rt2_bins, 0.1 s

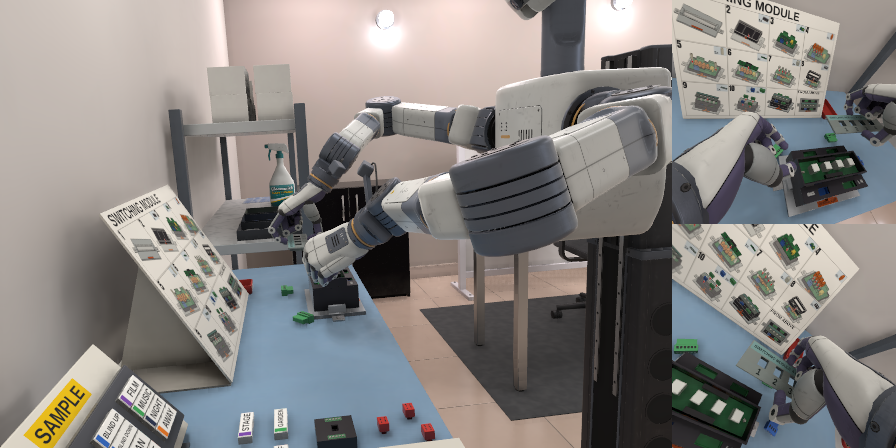R 530 -217 116, 0 0 -100, 100 0 0, 26, tips 16 19 107, 16 75 107, 7 45 63, -10 42 56, -22 42 51. L 486 -44 106, -1 -75 -67, -99 -7 9, 11, tips 14 -29 125, 15 -65 125, 7 -44 74, -10 -41 66, -21 -40 59. Base. Camera 560 860 351, -11 -98 -18, -99 12 -6

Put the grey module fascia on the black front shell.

0 117 141 125 128 128 128 227 128 128 128 128 128 128 128 128 128 128 128 128 128 128 128 128 128 128 128 128 128 227 128 128 128 128 128 128 128 128 128 128 128 128 128 128 128 128 128 128
